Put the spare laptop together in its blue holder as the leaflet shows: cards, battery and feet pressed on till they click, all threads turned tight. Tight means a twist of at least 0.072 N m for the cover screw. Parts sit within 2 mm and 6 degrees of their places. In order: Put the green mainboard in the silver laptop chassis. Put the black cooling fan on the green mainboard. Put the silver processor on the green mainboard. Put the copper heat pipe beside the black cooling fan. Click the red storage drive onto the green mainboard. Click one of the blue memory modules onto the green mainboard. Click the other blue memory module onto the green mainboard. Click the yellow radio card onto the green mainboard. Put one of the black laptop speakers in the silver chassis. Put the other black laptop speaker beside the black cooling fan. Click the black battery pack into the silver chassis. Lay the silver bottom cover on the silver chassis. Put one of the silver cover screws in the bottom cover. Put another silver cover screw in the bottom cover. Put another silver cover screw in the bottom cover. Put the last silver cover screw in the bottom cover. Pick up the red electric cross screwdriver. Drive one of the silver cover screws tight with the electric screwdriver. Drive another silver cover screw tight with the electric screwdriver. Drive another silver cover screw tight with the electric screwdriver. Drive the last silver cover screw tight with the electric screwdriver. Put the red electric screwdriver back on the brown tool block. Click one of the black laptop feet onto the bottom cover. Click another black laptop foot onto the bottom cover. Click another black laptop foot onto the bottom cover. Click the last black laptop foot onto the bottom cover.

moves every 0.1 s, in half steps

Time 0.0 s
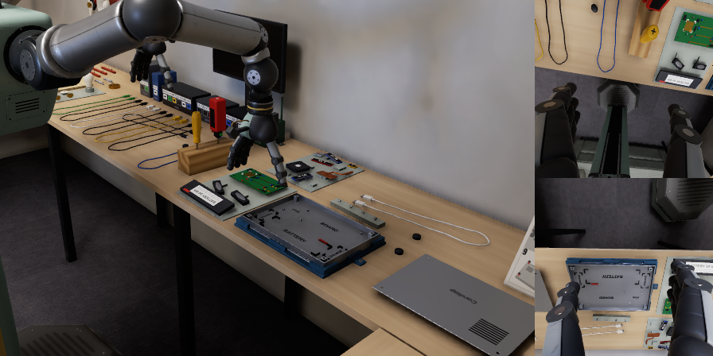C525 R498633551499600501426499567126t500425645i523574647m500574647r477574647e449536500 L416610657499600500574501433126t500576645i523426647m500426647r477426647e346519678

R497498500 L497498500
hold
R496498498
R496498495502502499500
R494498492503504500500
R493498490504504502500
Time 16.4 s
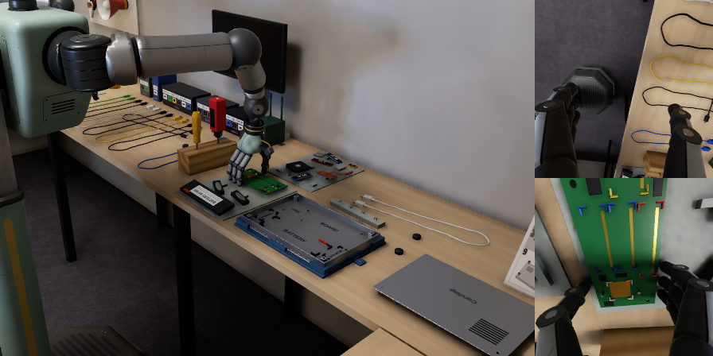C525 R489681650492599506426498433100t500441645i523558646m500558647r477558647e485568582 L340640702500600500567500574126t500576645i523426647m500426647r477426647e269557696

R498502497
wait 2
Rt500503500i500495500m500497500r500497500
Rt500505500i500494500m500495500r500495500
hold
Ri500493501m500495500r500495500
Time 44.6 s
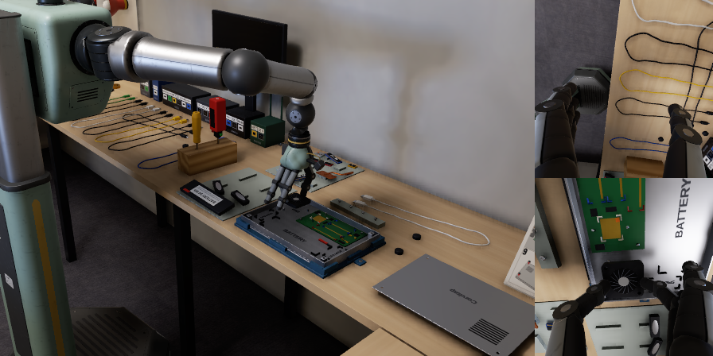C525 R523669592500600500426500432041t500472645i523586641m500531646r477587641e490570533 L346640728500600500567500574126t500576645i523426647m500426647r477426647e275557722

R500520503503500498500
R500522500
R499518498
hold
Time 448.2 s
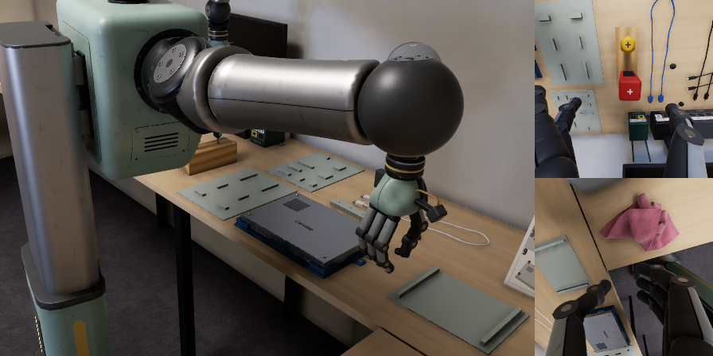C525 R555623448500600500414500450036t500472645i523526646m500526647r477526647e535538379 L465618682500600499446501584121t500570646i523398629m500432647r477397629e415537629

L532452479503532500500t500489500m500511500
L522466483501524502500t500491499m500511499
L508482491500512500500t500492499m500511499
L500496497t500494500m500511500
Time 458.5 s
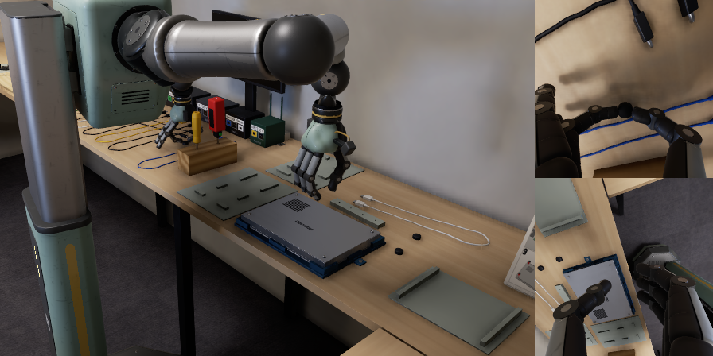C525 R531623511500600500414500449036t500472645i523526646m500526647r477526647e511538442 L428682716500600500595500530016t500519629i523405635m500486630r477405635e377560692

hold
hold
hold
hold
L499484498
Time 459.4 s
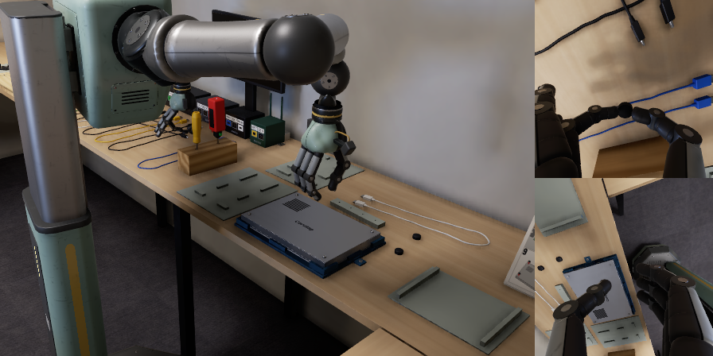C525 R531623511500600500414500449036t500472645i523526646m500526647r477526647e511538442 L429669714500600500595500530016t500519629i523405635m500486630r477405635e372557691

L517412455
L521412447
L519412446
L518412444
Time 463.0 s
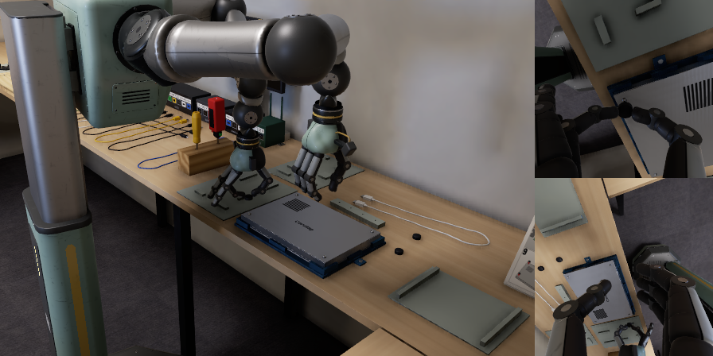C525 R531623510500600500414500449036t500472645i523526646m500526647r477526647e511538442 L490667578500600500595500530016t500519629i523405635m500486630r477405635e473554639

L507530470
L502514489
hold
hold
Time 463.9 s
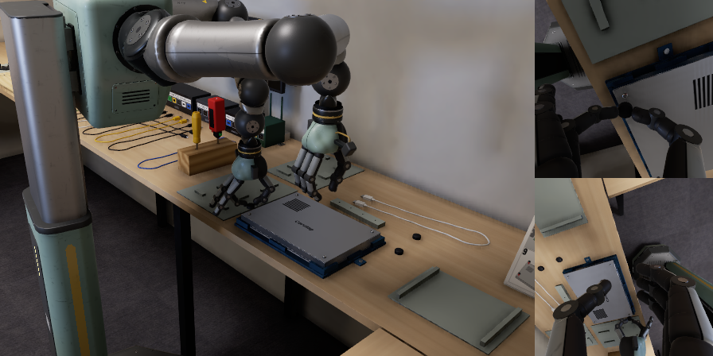C525 R531623510500600500414500449036t500472645i523526646m500526647r477526647e511538442 L491670575500600500595500530016t500519629i523405635m500486630r477405635e474557635

hold
hold
L497498502
L495498504
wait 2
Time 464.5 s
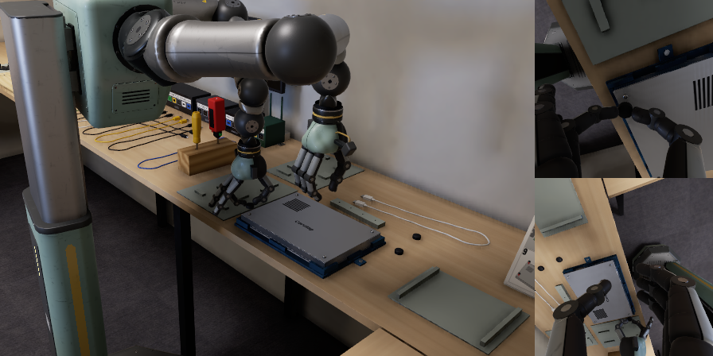C525 R531623510500600500414500449036t500472645i523526646m500526647r477526647e511538442 L491670575500600500595500530016t500519629i523405635m500486630r477405635e474557635

hold
L496512505
L496522511t500499500e500510497
L496520508i500499499r500499499
L498514504
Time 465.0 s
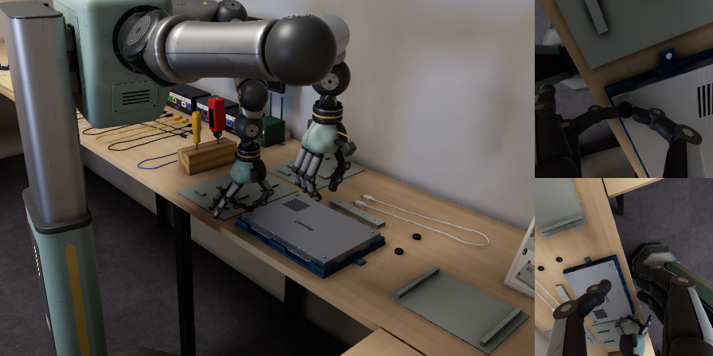C525 R531623510500600500414500449036t500472645i523526646m500526647r477526647e511538442 L490674577500600500595500530016t500520629i523405635m500486630r477405635e474559635

L496510501r500498499
L497508500i500499499
Li500499499r500499499
L498500501r500499499
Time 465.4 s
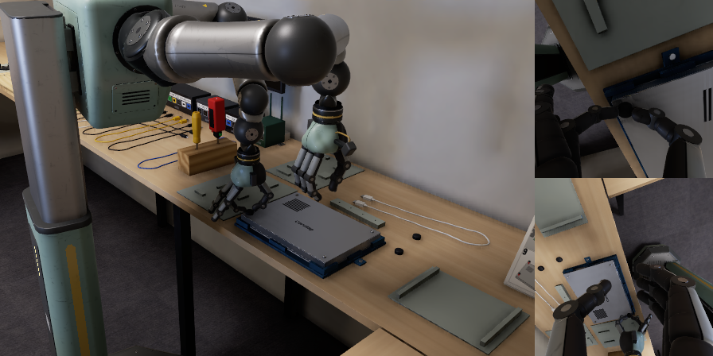C525 R531623510500600500414500449036t500472645i523526646m500526647r477526647e511538442 L490676577500600500595500530016t500520629i523404634m500486630r477403634e474560635

hold
Li500499499r500499499
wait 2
L498500501i500499500
L498504501
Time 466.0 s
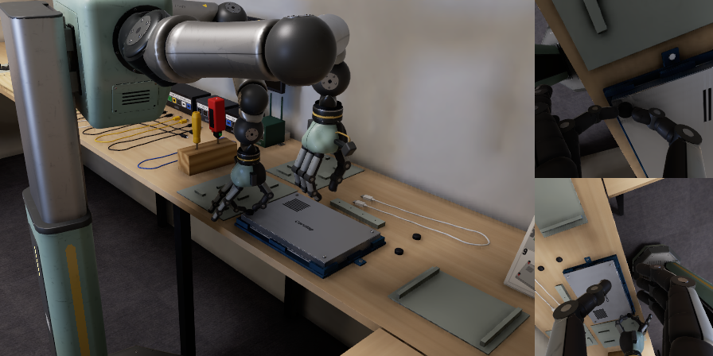C525 R531623510500600500414500449036t500472645i523526646m500526647r477526647e511538442 L490676577500600500595500530016t500519629i523402633m500486630r477402633e474560635

L497506502
L497504502
Lm500502500
hold
Li500500499
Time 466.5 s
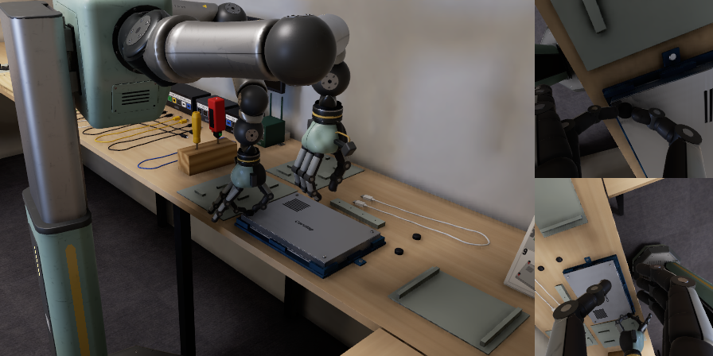C525 R531623510500600500414500449036t500472645i523526646m500526647r477526647e511538442 L490676577500600500595500530016t500519629i523402633m500486630r477402633e474561635

hold
L496504501
hold
hold
L496498501i500500501m500501500
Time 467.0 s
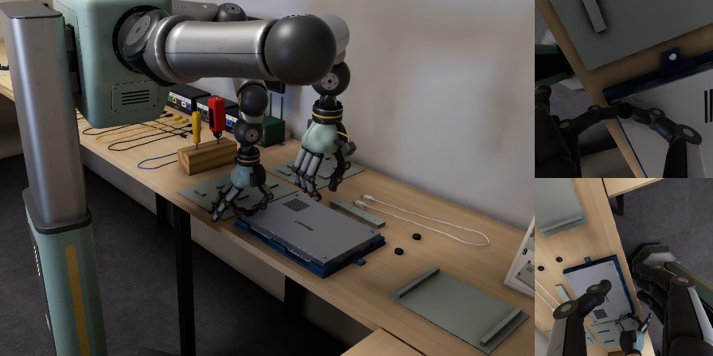C525 R531623510500600500414500449036t500472645i523526646m500526647r477526647e511538443 L490676577500600500595499530016t500519629i523402632m500486630r477402633e474561635

L497494500i500500501
L499492498t500501500i500501500m500499500
L498490497i500500499
Lt500502500i500500499m500498500
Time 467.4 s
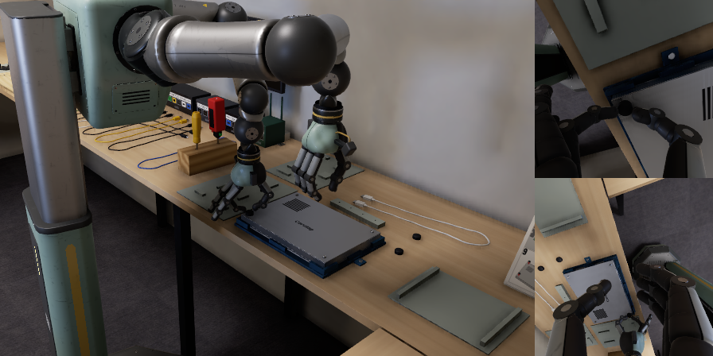C525 R531623510500600500414500449036t500472645i523526646m500526647r477526647e511538442 L490675576500600500595500530017t500520629i523402633m500485630r477402633e474560635

Lt500503500i500498498m500495500r500498499
Lt500502500i500497498r500497497
Lt500501500i500496498r500497497
Li500497498r500497498
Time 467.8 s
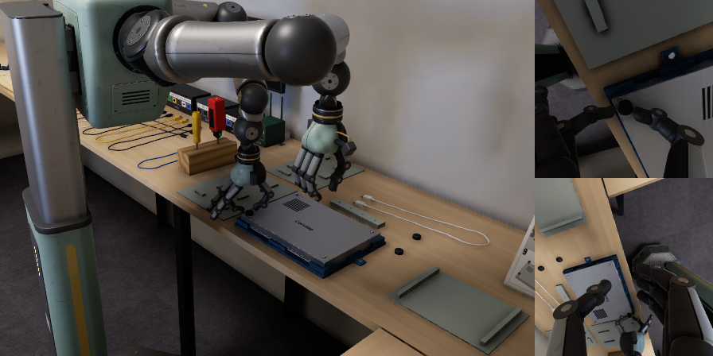C525 R531623510500600500414500449036t500472645i523526646m500526647r477526647e511538442 L490675576500600500595500530023t500522629i523398630m500481630r477400631e474560635

hold
Lt500497500m500502500r500498499
L500496497t500494500i500499499m500505500
L501496494
Lm500505500
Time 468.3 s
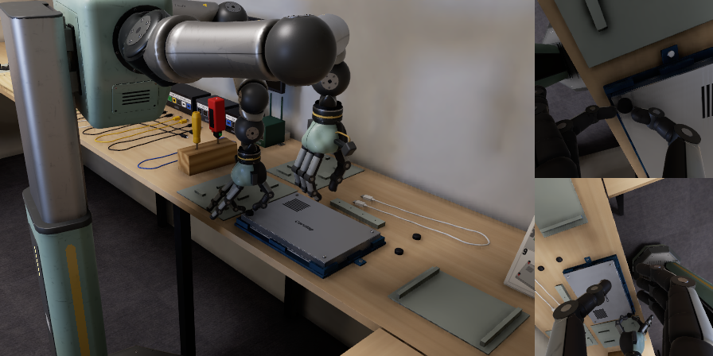C525 R531623510500600500414500449036t500472645i523526646m500526647r477526647e511538442 L491675576500600500595500530016t500518629i523398629m500484631r477398629e474560634

Lt500497500m500505500
Lt500497500m500505500
Lt500497500m500505500
L498500501t500496500m500505500
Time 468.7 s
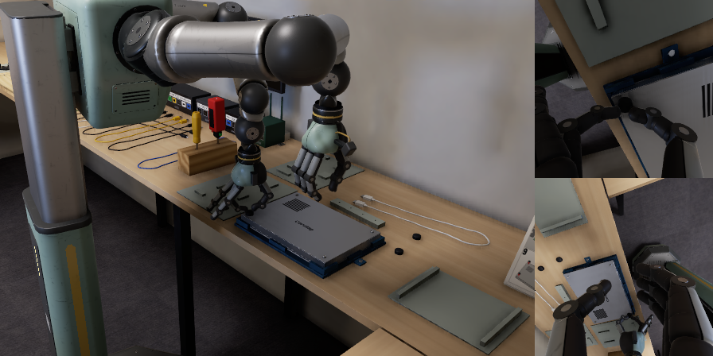C525 R531623510500600500414500449036t500472645i523526646m500526647r477526647e511538442 L491675576500600500595500530009t500515629i523398629m500489631r477398630e474560634

L498502501t500496500m500505500
L497504500t500496500m500505500
L497504500t500495499m500504500
L496506501
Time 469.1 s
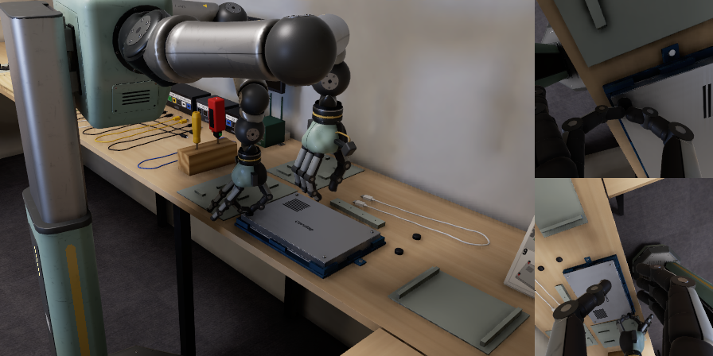C525 R531623510500600500414500449036t500472645i523526646m500526647r477526647e511538442 L491675576500600500595500530000t500511629i523398629m500495630r477398630e474560634

L496510501t500496500
L497514502t500496500
L497518502t500501500
L496522501i500502502m500501500r500501500
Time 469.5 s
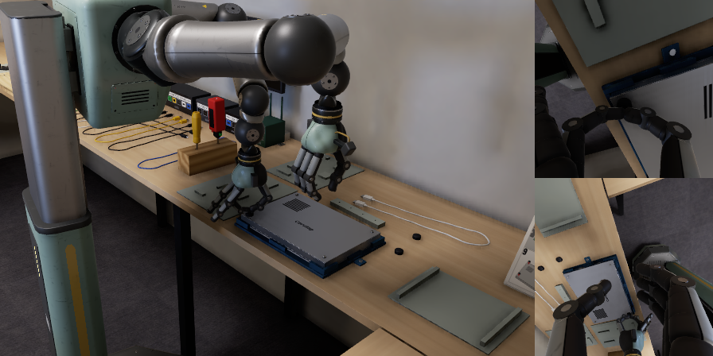C525 R531623510500600500414500449036t500472645i523526646m500526647r477526647e511538443 L491676575501600500595499530000t500508628i523398629m500495629r477398630e474561634

L496526501i500503503
L497530502r500501501
L497530502i500503502
L497530502
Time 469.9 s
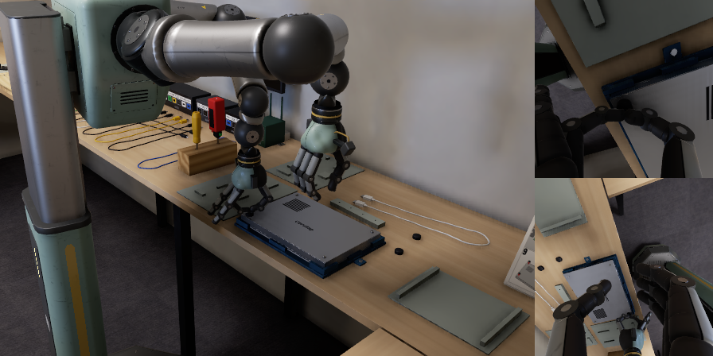C525 R530623510500600500414500449036t500472645i523526646m500526647r477526647e511538443 L491677575501600500595499530000t500509624i523400632m500495626r477401633e474561633

hold
hold
L495518504
L494508502
L495502504
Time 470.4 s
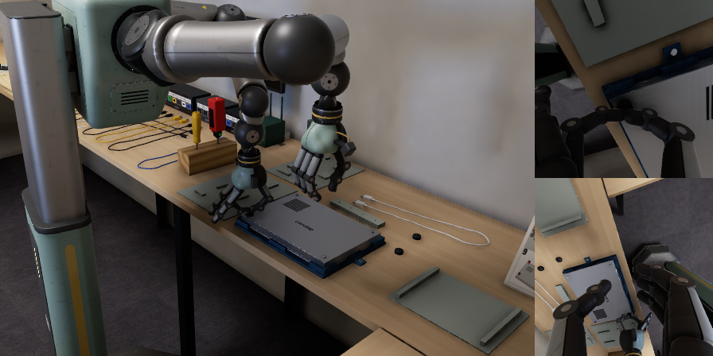C525 R531623510500600500414500449036t500472645i523526646m500526647r477526647e511538443 L491676575501600500595499530000t500509625i523402632m500495627r477400632e474561634

L497496502
L497492502i500500501
L496492501
L496494501
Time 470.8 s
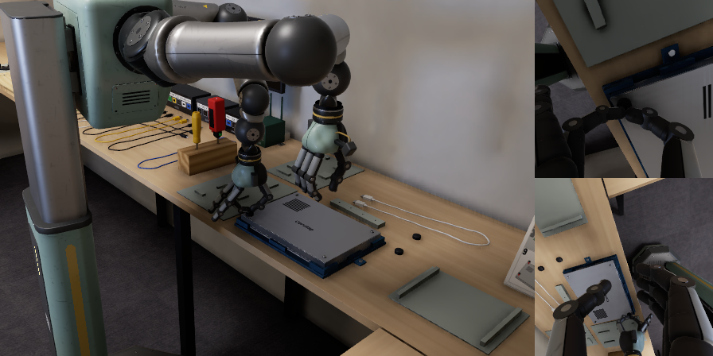C525 R531623510500600500414500449036t500472645i523526646m500526647r477526647e511538442 L491675576500600500595500530000t500511628i523401632m500495630r477400631e474560634

Li500501500m500501500
Li500499499
hold
hold
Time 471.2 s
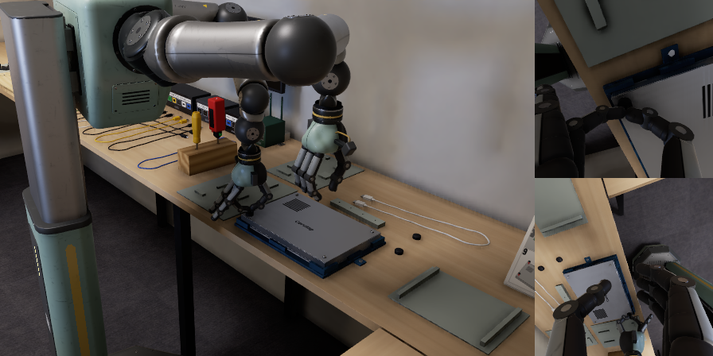C525 R531623510500600500414500449036t500472645i523526646m500526647r477526647e511538442 L491675576500600500595500530000t500511628i523403634m500495630r477400631e474560634

L496498501i500496497
L496496501t500504500m500495500r500499499
Lt500510502i500496496m500488501r500498498
Lt500512501i500497497m500484500
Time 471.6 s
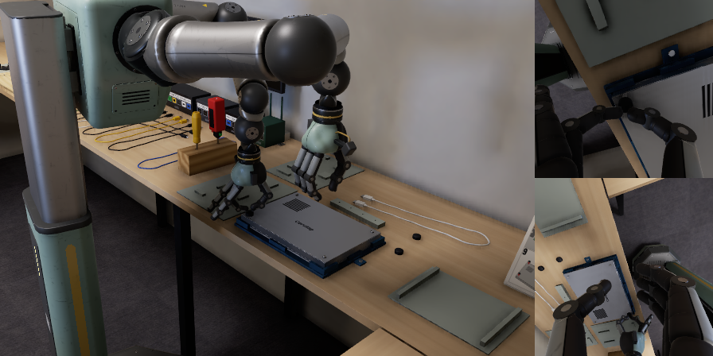C525 R531623510500600500414500449036t500472645i523526646m500526647r477526647e511538442 L490674576500600500595500530009t500515629i523400631m500489631r477400632e474560634

L497500500r500497497
L497502500
L497504500m500497500r500496496
L498506501
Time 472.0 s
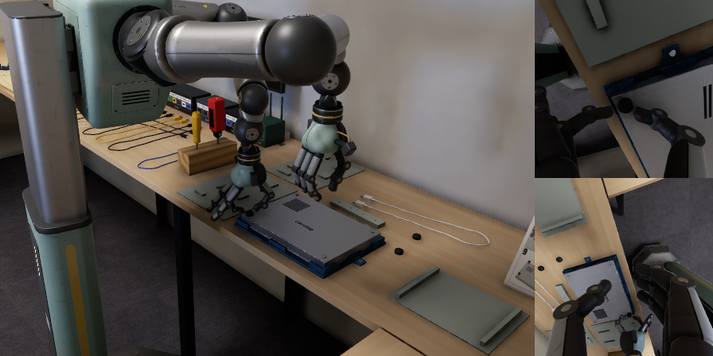C525 R531623510500600500414500449036t500472645i523526646m500526647r477526647e511538442 L491675576500600500595500530026t500522629i523398629m500479630r477400632e474560634

L497508502t500501500
L496508501
L497506500
hold
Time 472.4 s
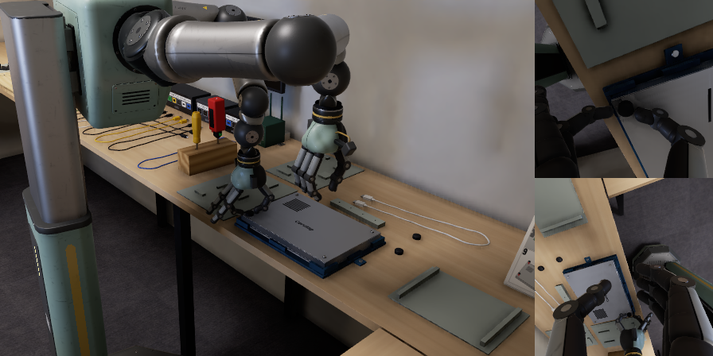C525 R531623510500600500414500449036t500472645i523526646m500526647r477526647e511538442 L490677576500600500595500530027t500523629i523398629m500479630r477400631e474562634

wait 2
Lt500496500m500503500r500497498
Lt500494500m500505500
hold
Lt500501500m500505500
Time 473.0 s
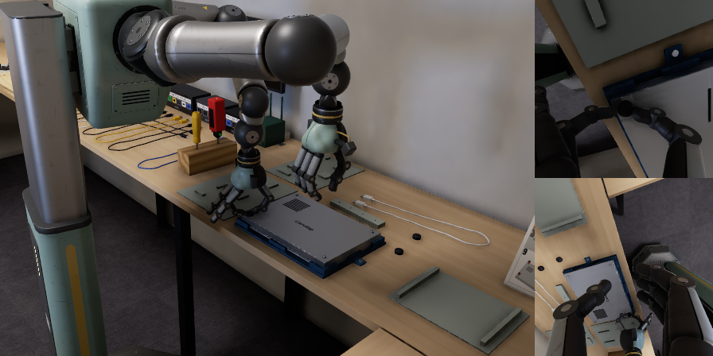C525 R531623510500600500414500449036t500472645i523526646m500526647r477526647e511538442 L491677576500600500595500530020t500520629i523398629m500482630r477398630e474562634

Lt500500499i500501501m500501499r500501500
Li500503503r500503503
Lt500498499i500505504m500501499r500505504
Li500505504m500501500
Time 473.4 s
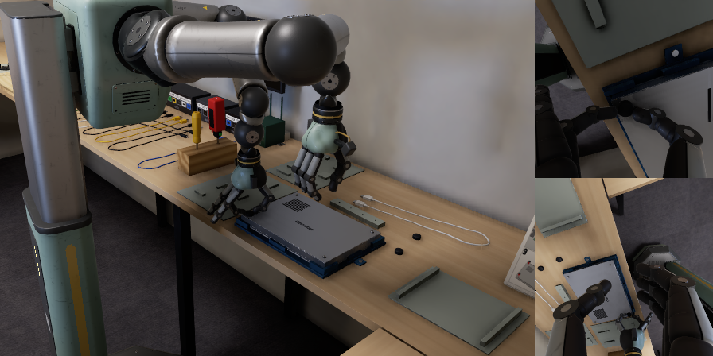C525 R531623510500600500414500449036t500472645i523526646m500526647r477526647e511538442 L491677576500600500595500530018t500520629i523401632m500484630r477401632e474562634

Li500503502r500504503
Li500502502r500502502
Lm500501500r500502502
Li500502502
Li500500499r500501500
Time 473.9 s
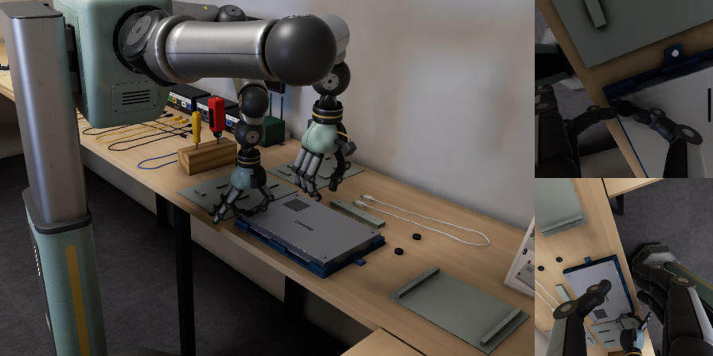C525 R531623510500600500414500449036t500472645i523526646m500526647r477526647e511538442 L491677576500600500595500530018t500520629i523403634m500485630r477404635e474562634

Li500498498r500499499
Li500498498r500500499
Li500501501r500501500
L497496500r500501501
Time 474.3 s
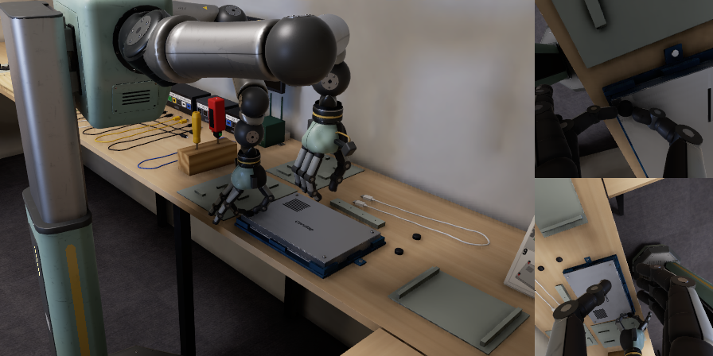C525 R531623510500600500414500449036t500472645i523526646m500526647r477526647e511538442 L491677576500600500595500530017t500520629i523403634m500485630r477406635e474562634

L497494500
L496492501t500498500m500501500
L497490502
L498488501m500501500
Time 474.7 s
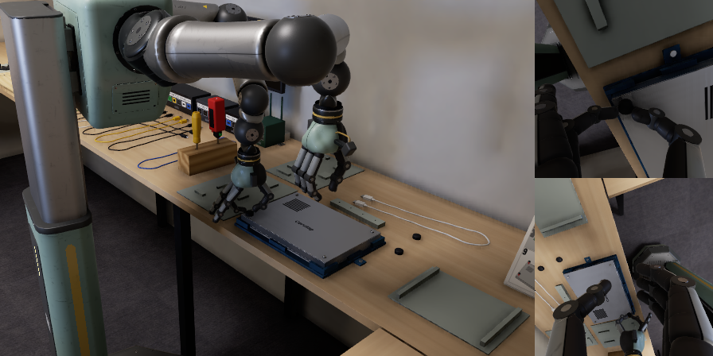C525 R531623510500600500414500449036t500472645i523526646m500526647r477526647e511538442 L490675576500600500595500530015t500519629i523405635m500486630r477405635e474561634

L497488500t500498499
L497492500m500501500
L498496501t500499500i500492494m500500501r500492494
Lt500499500i500493494
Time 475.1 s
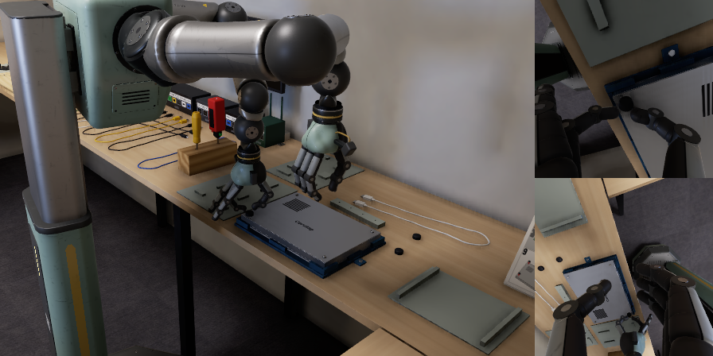C525 R531623510500600500414500449036t500472645i523526646m500526647r477526647e511538442 L490674575500600500595500530014t500518629i523402633m500486630r477402633e474560634

Lt500499500i500497497m500501500r500497497
Li500497497m500501500r500497497
Lt500498500m500499500
Lm500499500
hold
Lt500501500m500499500
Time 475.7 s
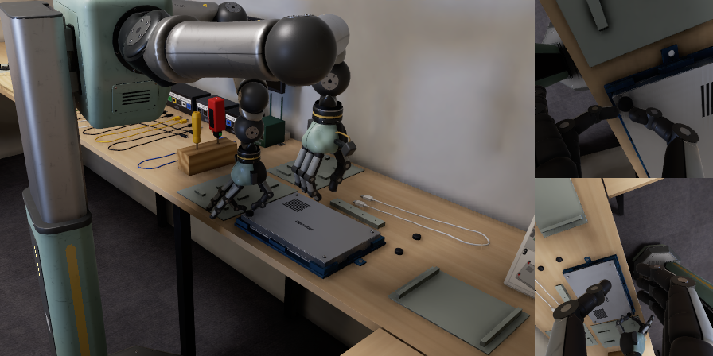C525 R531623510500600500414500449036t500472645i523526646m500526647r477526647e511538442 L490674576500600500595500530012t500516629i523398629m500486630r477398629e474560634

L497490502t500504500m500496500
L496474508t500508500m500492500
L491462532500504500500t500509500m500491500
L482454563503508500500
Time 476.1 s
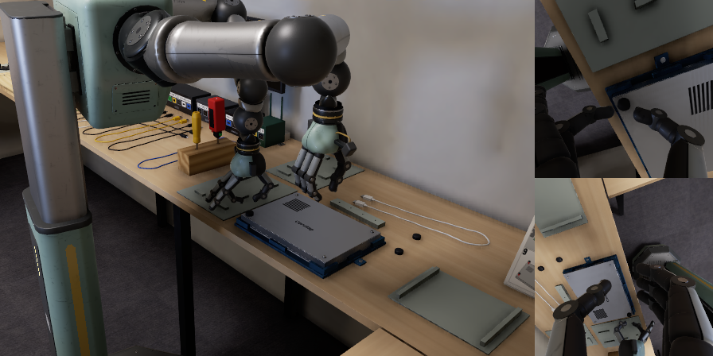C525 R531623510500600500414500449036t500472645i523526646m500526647r477526647e511538442 L489668580500600501596500528027t500523629i523398629m500478630r477398629e473556638

L477450587503512500500
L476448595503512500500
L475450594502512503500
L475450591504512502500e452444563
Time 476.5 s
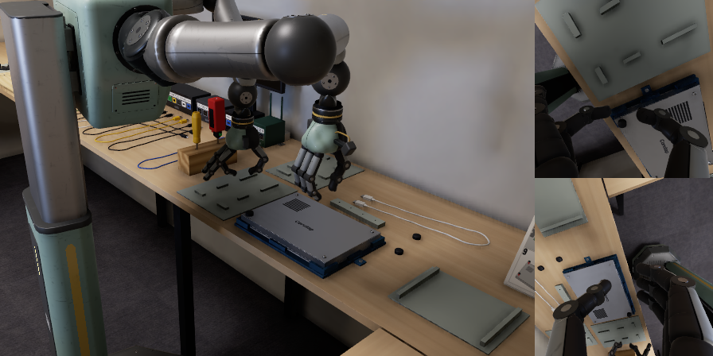C525 R531623511500600500414500449036t500472645i523526646m500526647r477526647e511538442 L485657601499600503598500520032t500526628i523398629m500476630r477398629e464545654

L477450590504512502500e447444559
L476448592504512502500e440448560
L475448594504512502500e435454556
L475450591503510500500e429456553
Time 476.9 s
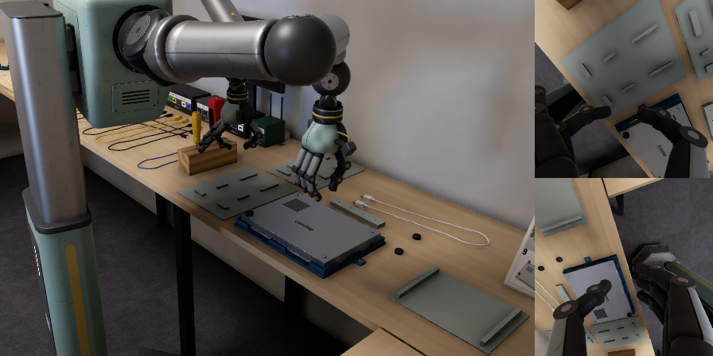C525 R531623510500600500414500449036t500472645i523526646m500526647r477526647e511538442 L480646621499600505599500511032t500526629i523398629m500476630r477398629e451534668

L476450592503510500500e426458548
L478450591504512502500
L478448591504512502500
L475450591504512502500
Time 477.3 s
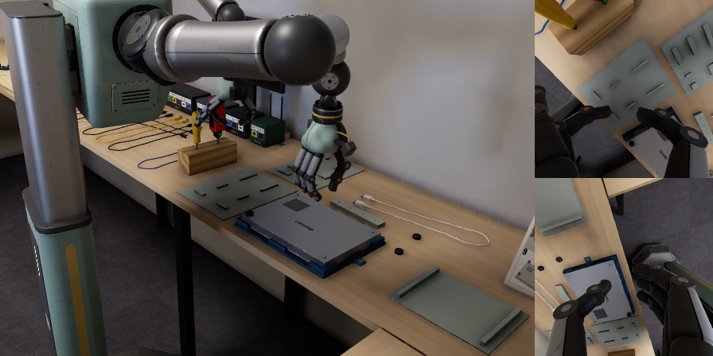C525 R531623510500600500414500449036t500472645i523526646m500526647r477526647e511538442 L476635641499600507600501502032t500526629i523398629m500476630r477398629e433525678

L475450591504512502500
L475450591504510502500e424474522
L477450590504510502500e428476517
L476448592504512502500e428482514
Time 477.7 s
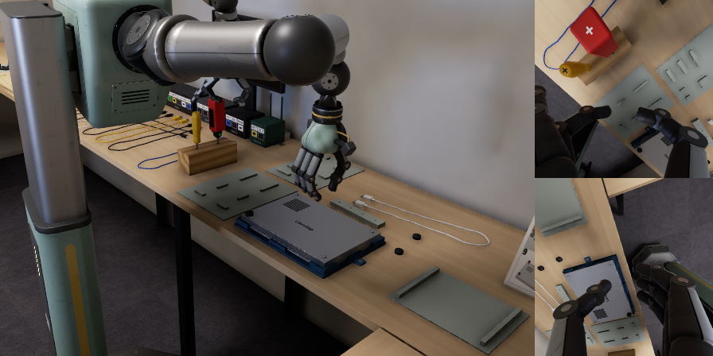C525 R531623510500600500414500449036t500472645i523526646m500526647r477526647e511538442 L471626658498600509600502494032t500526629i523398629m500476630r477398629e415520683

L476450592504512502500e430486513
L475452594504512502500e439490508
L474464596504512502500e446498508
L474482599504512502500e452506509
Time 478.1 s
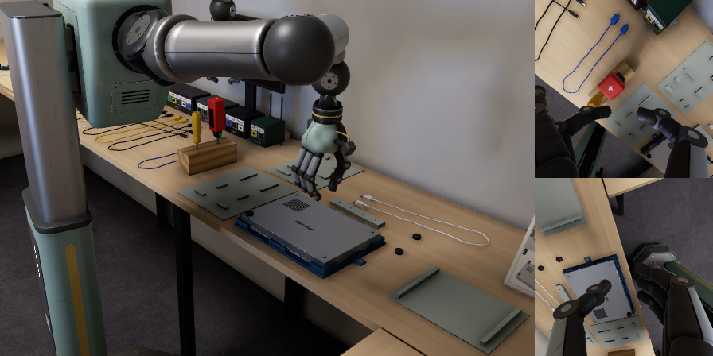C525 R531623510500600500414500449036t500472645i523526646m500526647r477526647e511538442 L466616682498599512599503484032t500526629i523398629m500476630r477398629e401518686

L472512596506512501500e463520510
L474540589506514501500e474534515
L475556584504512499500e479550518
L475562581504512499500e477560520
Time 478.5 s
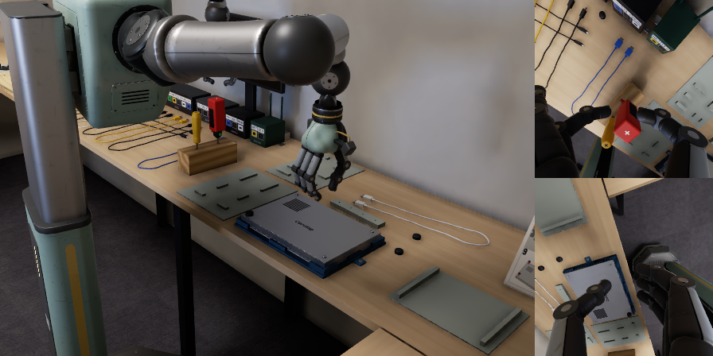C525 R531623511500600500414500449036t500472645i523526646m500526647r477526647e511538442 L461625701500599514597504475032t500526629i523398629m500476630r477398629e393525689

L473566580504512499500e480564517
L474564579504512499500e481564514
L473564580504512499500e484566512
L474564579504510499500e489558508
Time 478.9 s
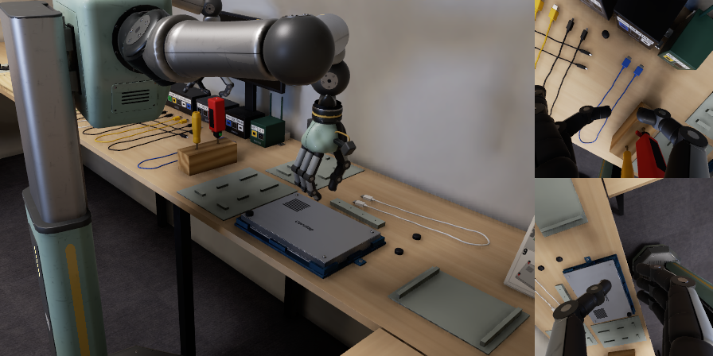C525 R531623511500600500414500449036t500472645i523526646m500526647r477526647e511538442 L455639719501599516594505466032t500526629i523398629m500476630r477398629e388539692

L476564578504510499500e496550505
L476564578506512498500e502540503
L476564578506512498500e510534503
Re504494505 L474564579504512499500e517540502
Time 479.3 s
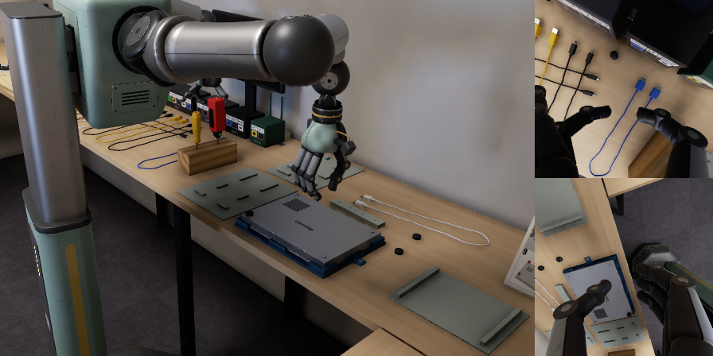C525 R531623511500600500414500449036t500472645i523526646m500526647r477526647e511539442 L450654737502598519591506458032t500526629i523398629m500476630r477398629e388549693

L477562577504512499500e526542501
L477564577504512499500
L480554567504510499500
L485542551504508499500
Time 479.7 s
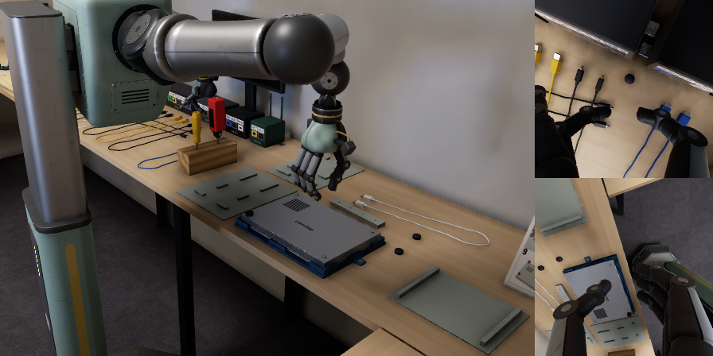C525 R531623511500600500414500449036t500472645i523526646m500526647r477526647e511538442 L445667753504598520587507451032t500526629i523398629m500476630r477398629e395557693

L493522528
L496506508502502499500
hold
hold
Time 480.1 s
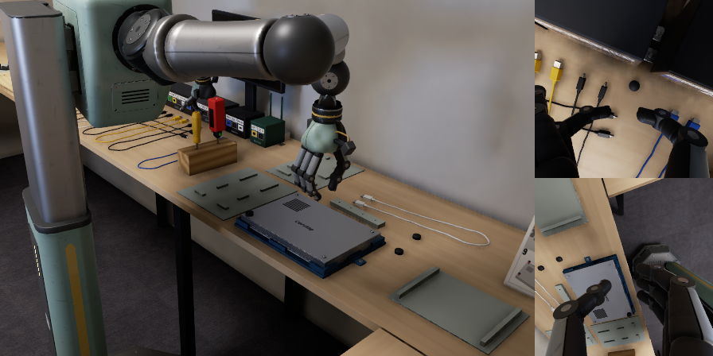C525 R531623511500600500414500449036t500472645i523526646m500526647r477526647e511538442 L444669755505598521586507450032t500526629i523398629m500476630r477398629e397559693

hold
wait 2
L500498497
L501498494
hold
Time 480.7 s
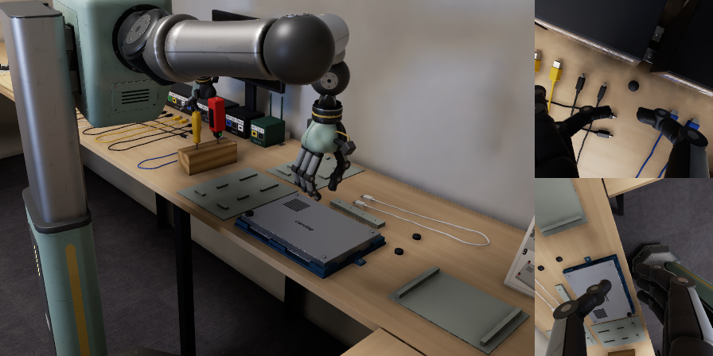C525 R531623511500600500414500449036t500472645i523526646m500526647r477526647e511538442 L445669755505598521586507450032t500526629i523398629m500476630r477398629e397559693

hold
hold
L504506502500498500500
L512518506501496502500
L519530508502494503500
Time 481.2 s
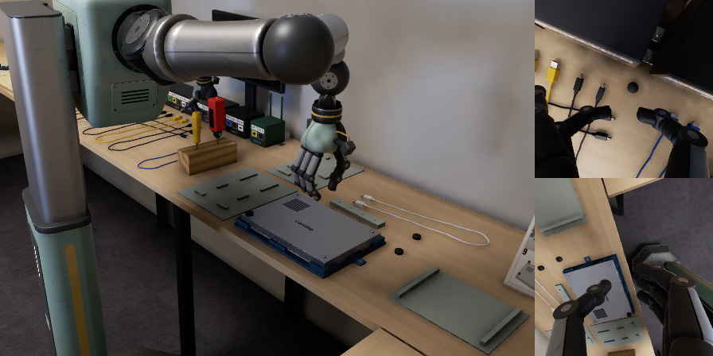C525 R531623511500600500414500449036t500472645i523526646m500526647r477526647e511538442 L446671756504598522587507451032t500526629i523398629m500476630r477398629e400561692

L523538510502494503500
L520538510502494503500
L512534506
L507530502
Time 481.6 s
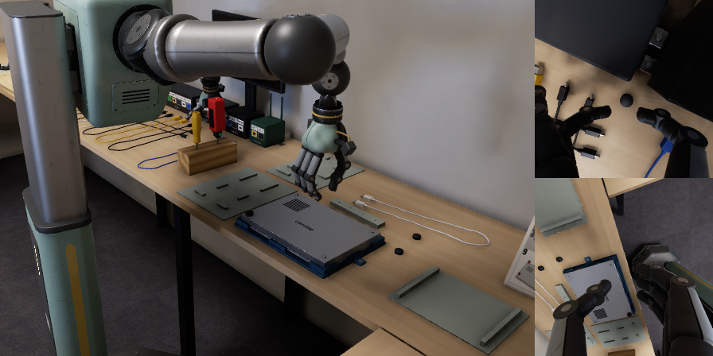C525 R531623511500600500414500449036t500472645i523526646m500526647r477526647e511538442 L450680758501597523589510455032t500526629i523398629m500476630r477398629e412569689

L503524500
L500516500
L497512500
L499508498
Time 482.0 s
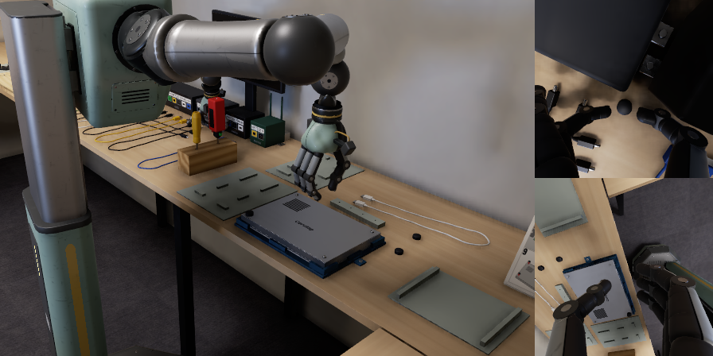C525 R531623511500600500414500449036t500472645i523526646m500526647r477526647e511538442 L451684758501597523589510455032t500526629i523398629m500476630r477398629e416574687

L499504498
L499500498
hold
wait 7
L496498498t500495500m500503500
